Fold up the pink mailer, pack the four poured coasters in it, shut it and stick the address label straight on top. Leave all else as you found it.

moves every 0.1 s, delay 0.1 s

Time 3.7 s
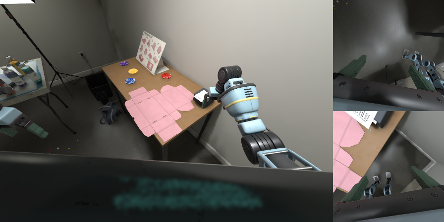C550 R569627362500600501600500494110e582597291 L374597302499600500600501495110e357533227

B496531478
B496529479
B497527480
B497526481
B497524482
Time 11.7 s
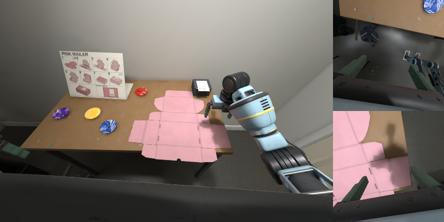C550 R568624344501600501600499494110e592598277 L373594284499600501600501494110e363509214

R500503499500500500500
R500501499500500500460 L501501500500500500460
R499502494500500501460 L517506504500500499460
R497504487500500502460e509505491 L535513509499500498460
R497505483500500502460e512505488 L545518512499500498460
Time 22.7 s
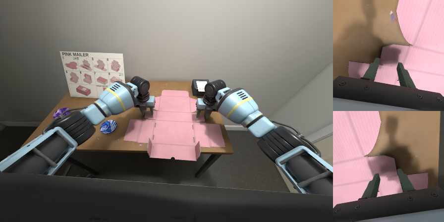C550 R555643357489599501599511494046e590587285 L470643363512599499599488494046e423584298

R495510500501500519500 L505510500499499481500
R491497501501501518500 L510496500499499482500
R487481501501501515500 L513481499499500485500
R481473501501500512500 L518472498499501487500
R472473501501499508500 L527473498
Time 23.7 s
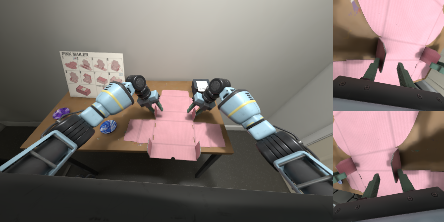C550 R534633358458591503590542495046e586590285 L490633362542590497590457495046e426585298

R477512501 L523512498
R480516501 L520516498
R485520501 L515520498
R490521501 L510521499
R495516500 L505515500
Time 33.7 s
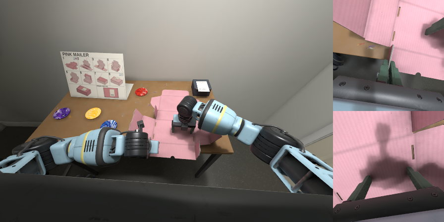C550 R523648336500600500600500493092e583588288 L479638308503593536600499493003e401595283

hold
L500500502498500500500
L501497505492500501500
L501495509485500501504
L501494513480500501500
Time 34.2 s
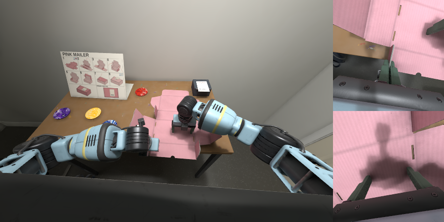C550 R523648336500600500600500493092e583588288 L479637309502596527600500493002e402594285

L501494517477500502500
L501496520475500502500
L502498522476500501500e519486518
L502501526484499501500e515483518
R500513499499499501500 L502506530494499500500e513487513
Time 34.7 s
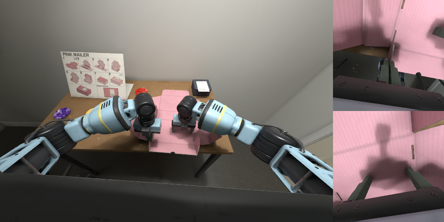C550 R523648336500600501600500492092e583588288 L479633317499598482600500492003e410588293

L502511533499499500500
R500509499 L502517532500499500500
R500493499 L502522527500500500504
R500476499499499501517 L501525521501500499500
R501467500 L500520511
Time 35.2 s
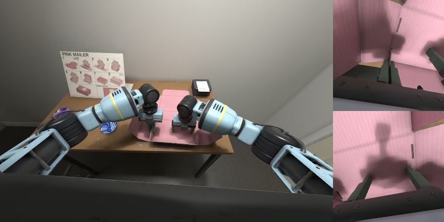C550 R523646335500600500600500492092e583587287 L480636330498596474600500493003e419583298

R503473499501498500500
R504479498502490498500
R503480498503481496500 L499510498
R504480499505473494500
R506481499506467493500e509481506
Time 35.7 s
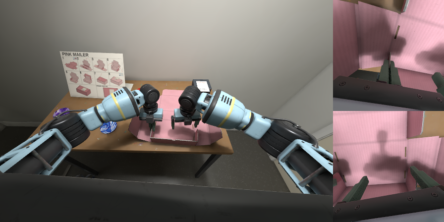C550 R525631334504600506598495519108e588580290 L481638333499597475600499493003e421584298

R508482500506464493500
R511484501506464492500
R515488502506464492500
R517491503507464493500
R519494503507464493500
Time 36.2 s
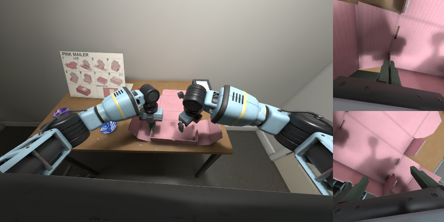C550 R532623334509597523563476574108e597571290 L481638333499597475600499493002e421584298

R520495504507464492500e526485491
R520496504506464492500e527484489
R518496504506466493500
R511499502504479496500
hold
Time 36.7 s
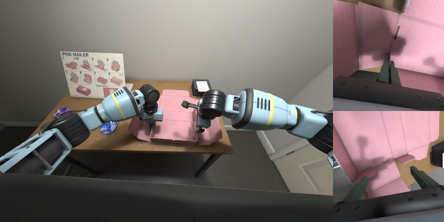C550 R541621336503593538509462592108e609565285 L480638333499597475600499493002e421584298

hold
hold
hold
L499509497500500501500
R500503498 L499509497500500501506
R500509493
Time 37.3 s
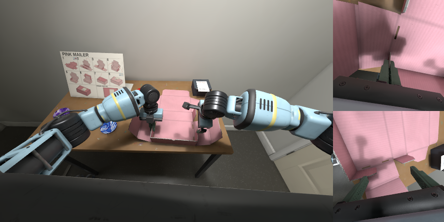C550 R541621336502593538507462592108e610565284 L481638333499597475600500493002e421584299

R500513493 L499510498
R500513500 L500511500500500499500
R500513506 L500512502
R500516508 L501513503
R501517506 L501511502501500499519
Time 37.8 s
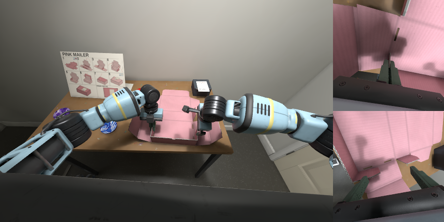C550 R541625336502593538507462592107e610567284 L481640334499597474600499493003e422584299

hold
hold
hold
L500491505
L500474509500500500500
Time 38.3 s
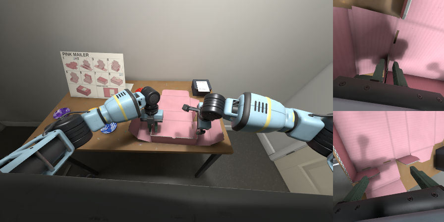C550 R541626337501593536507464593107e609567284 L481642334500597475600499493022e423585298

L500461513502500500506
L499459516506500500500
L499468524509500500500
L501483536510500500500
L503496545510500499500e514485509
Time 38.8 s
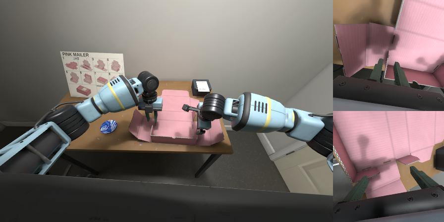C550 R541626337501593536507464593107e609567285 L481624344500599485600499493028e423575303

L503503548511501499500
L503508547511500500500
L504513545511500500500
L504518536509500500500
L502522518
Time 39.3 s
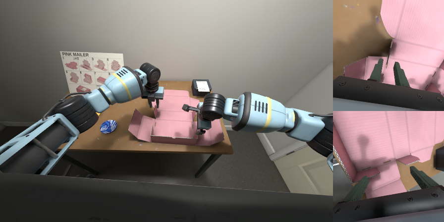C550 R541626337501593536507464593107e609567284 L482626366501600502600499493028e433571306

L500525506
L500525502
L502519502501500500497
L504510501
L504502501500500500497
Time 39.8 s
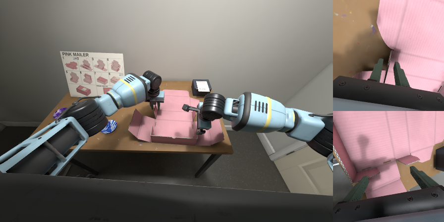C550 R541626337501593536507464593107e609567284 L483637371501600506600500493025e439575304

hold
L501501501500500500497
L500501501
L500501501500500500497
hold
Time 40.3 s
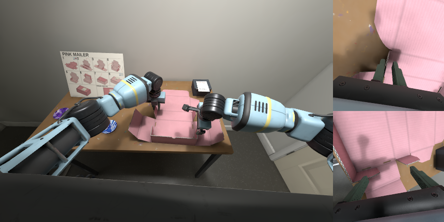C550 R541626337501593536507464593107e609567284 L484638371501600507600500493019e440575304

L500501501499500500497
hold
L500500501500500500497
hold
L500501501500500500497
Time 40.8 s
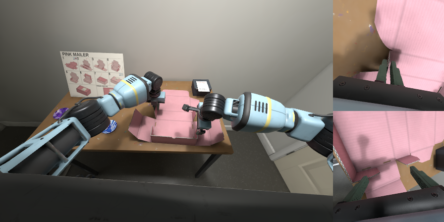C550 R541626337501593536507464593107e609567284 L484638371501600506600500493010e440574304

hold
L501501501500500500497
hold
L501500499503500500500
L500497497510500499500
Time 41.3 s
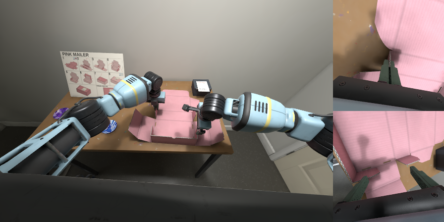C550 R541626337501593536507464593107e609567284 L483638371501600507600500493002e440575304

L500495494516501498500e459509495
L500495491520501498506
L500495489522500498500
L499496487525500497500
L499496484528501497500
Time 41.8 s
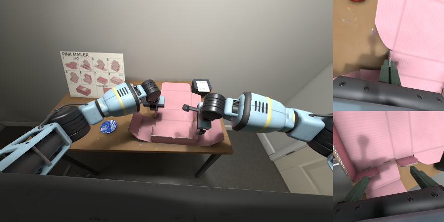C550 R541626337501593536507464593107e609567284 L483634367502593537600501493003e421579301

L500498479522501497500
L500502475510501498506
L502507472e489505492
R501513501503501499500 L504511470
L505513476496503499506
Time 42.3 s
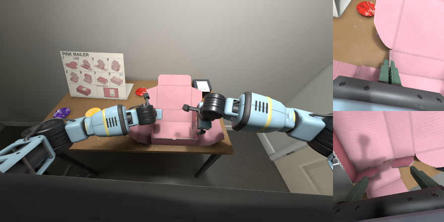C550 R541626337502594535506465593108e609567284 L481633356503574567600500496003e408586292

L506510486
hold
hold
R501513501502501500500 L505505497497503500504
R500516501496499500500
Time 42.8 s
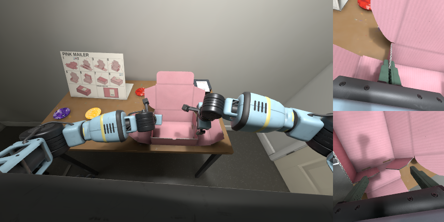C550 R541626337502594535506465593107e609567285 L481634352503575566600500495003e407587292

R499519501490498500500
R499521500486498500500
R499520499487497500500 L505505497497503499519
R500517499493498500500 L505505498
L502502501
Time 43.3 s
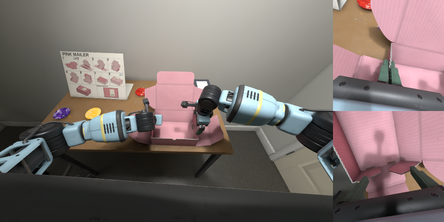C550 R540629337500599514502486599109e604567288 L482635351504576565600500494011e407587292

hold
L500499500
L499486490
L497473478499500500533
L494468474492500498500
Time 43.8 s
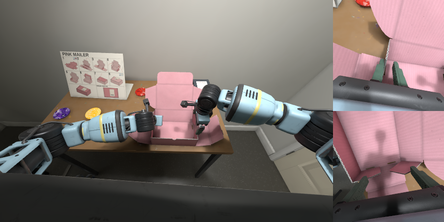C550 R540629338500599514502486599109e604567288 L482631347505577564600499492023e404586291

R501515497498500500494 L490470475485501496500e482482502
R501516495497500500500e499503499 L480475481481501495500e475479498
R502518494496500500494 L471482487480501495500e470481491
R502520492490500500500 L463490495481501494500e467483486
R502522492486500500494 L459498501481501494500e468485484
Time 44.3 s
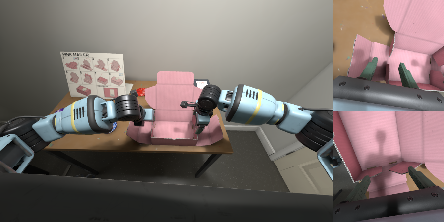C550 R540629337499599514502486599098e604567288 L474618336512590543599490492055e394578290

R502523493488500499500 L457501505480501495500
R502523496491500499494 L457500507481501495500
R503523496 L458501507481501495500
R503523495491500500494 L461501506482501495500
R503523495 L476501504489500496500
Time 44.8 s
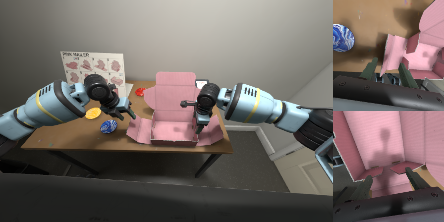C550 R540629335500600508502492600085e603566289 L450616337523597509597477496055e380571282

R503522496492500500494 L492501503496500499500
R503520497
R503517498494500500494
R503516499
R503514500495500500494
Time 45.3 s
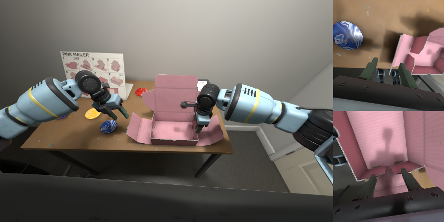C550 R540630334499600504502496600064e603567289 L444616337527596499596473498055e379570281

hold
hold
hold
hold
L501503503
L501504504
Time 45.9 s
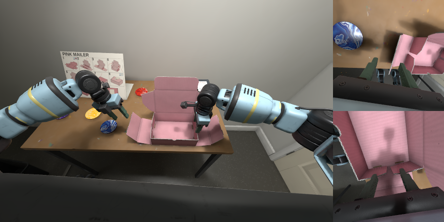C550 R540631333499600502501498600057e603567289 L444616337526596499596474498055e379570281

hold
L500502502
hold
hold
R502513500497501499494 L488514502
L478527502
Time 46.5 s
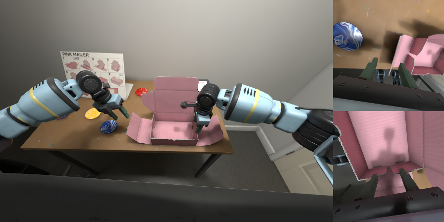C550 R540631333499600502502498600051e602567289 L442619338526596499596474498055e378571280

R502511499 L482535501
R502511499 L492538501
R502511499 L500540500500501500500
L505538500
L504524501
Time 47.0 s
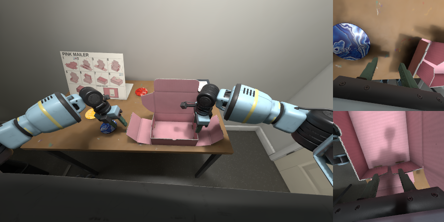C550 R540631333500600501502499600050e603567289 L438638337527596499596473497055e379578276

L502509501
Le499496501
hold
R502511499499500500500
hold
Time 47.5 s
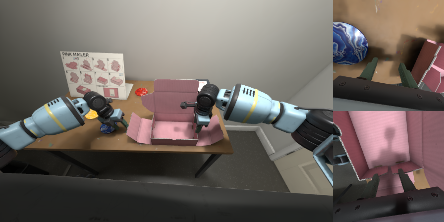C550 R540631333499600501502499600050e603567289 L439641337526596499596474497055e379578277

hold
hold
hold
L500500500
L500499500
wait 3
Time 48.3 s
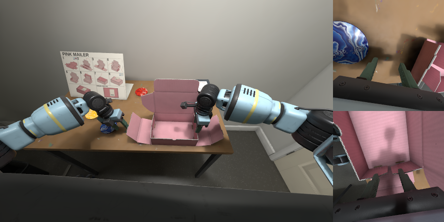C550 R540631333499600501502499600050e603567289 L438640337526596499596474497055e379578277

R502511499498500500496 L512498501
L524495500
L529493500
L529491500
L531481501502500500500
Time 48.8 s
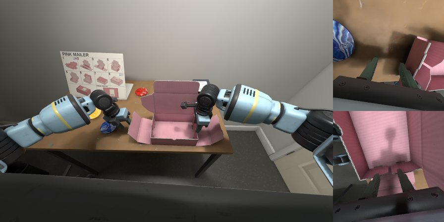C550 R540631333499600500502500600046e603568289 L450637337526596499596474497055e384579281

L532473501504500500500
R502510500500500499500 L534476502505500499500
L534485502506500497500
L534493502507500496500
L534498503508500495500
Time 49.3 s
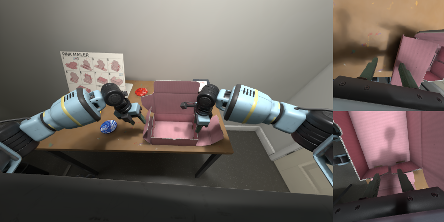C550 R540631333499600501502499600045e603568289 L468627337529595509596471494055e390579286

L531505503509501496500e511507504
L529509502509501498488
L528510500509499502500
L526511499509498507497
L518515503510497510500
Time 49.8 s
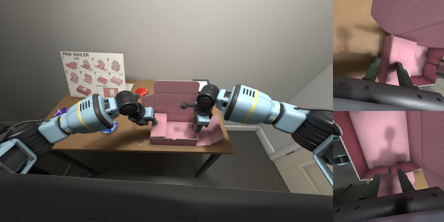C550 R540632333500600501502499600045e603568289 L483630338528592526596474490043e399584290

L508518507511496512496
L500519507511495512500
L497519504510495511484
L495520503509496509500
L497519502508497507490
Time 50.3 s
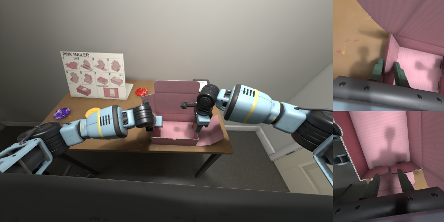C550 R540631333500600501502499600045e603568289 L484637340508589544600494495027e406587292

L495516503505498504473
L495515503501499501500
L498513503
Le499500500
hold
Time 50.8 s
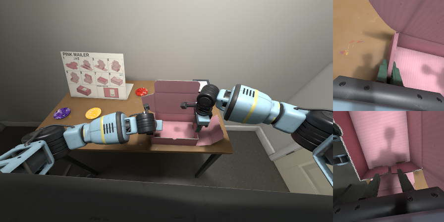C550 R540632333499600501502499600045e603568289 L481640341502586551600500497009e407589291

hold
hold
hold
hold
hold
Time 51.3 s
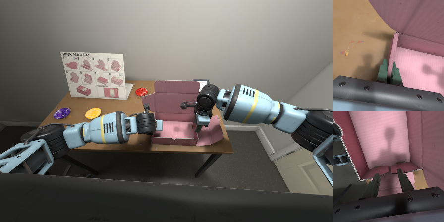C550 R540632333499600501502499600045e603568289 L481640341501586551600500497008e407589292

hold
L500516504498500499506
L501521505
L501525505
L501526505
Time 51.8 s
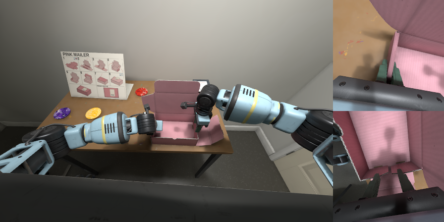C550 R540631333500600501502499600045e603568289 L481642342501586551600500497009e408590291

L501526504
R501510500 L501524503
L501523503
hold
hold
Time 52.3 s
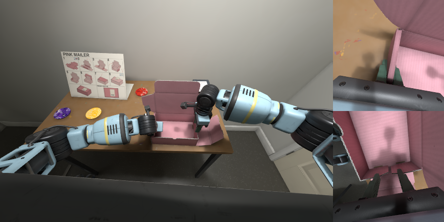C550 R540632334500600501502499600045e603568290 L481645343501587550600501497010e409591291

L501520503500500499506
hold
L501519503
hold
R501507501 L501518503
R500497502499501500500 L501512502
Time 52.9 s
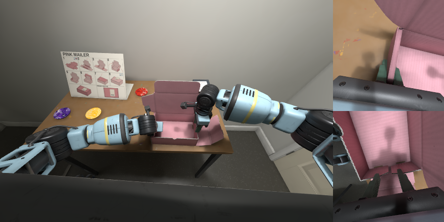C550 R540632333500600501502499600045e603568290 L481645342501587550600500497009e409591291

R500484503499502500510 L501507501
R502473503500505501500 L501506500
R505472499499510501500
R511477497497519503500
R517482498496528504500 L499505500500499500506
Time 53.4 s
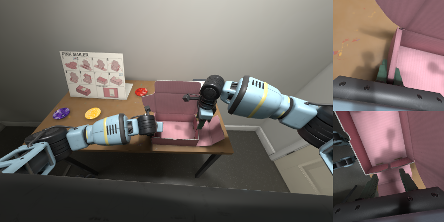C550 R542619332497600499519502598055e606563288 L482645341502587549600500496009e408591290

R523490499495532504500e520495488
R527497499495532504500
R528501500495532505500
R528502500496532505500
R528502501496533504500
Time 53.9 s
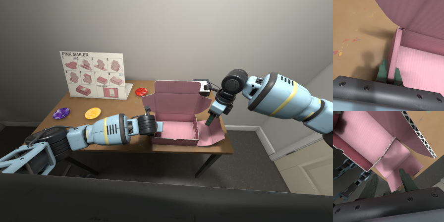C550 R555616332487599495567512573055e615562281 L482645341502587549600500497009e408591290

R528502500495533504500
R528502500495532505500e518498481
R528502500495532505500
R528501501496532504500
R526502501496530504500
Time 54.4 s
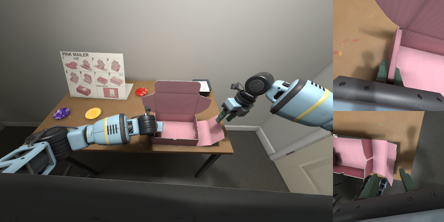C550 R570616332477597498595523520055e626562271 L482645341502587549600500497009e408591290

R516502500497519503500
R506501500
hold
hold
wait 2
R500502501
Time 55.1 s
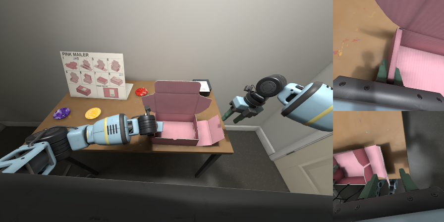C550 R576616332473596501596527497055e630562265 L482645341502587549600500497009e408591290

hold
hold
hold
R514512498
R526524496500500499500
R524533496
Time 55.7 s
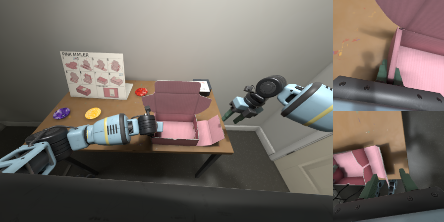C550 R578619332474596501596527497055e630563264 L482645341502587549600500497009e409591290

R514537498500501500500
R503540499e497512500
R494538500e493512505
R484521501500500499500
R476501502
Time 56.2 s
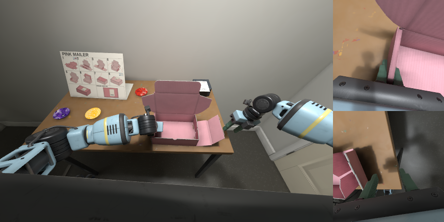C550 R583639331474597501596526496055e629570263 L482645341502587549600500497009e408591290

R472494501
R471491501
R470481502502500500500
R467473503504500500500
R466476504506500501500
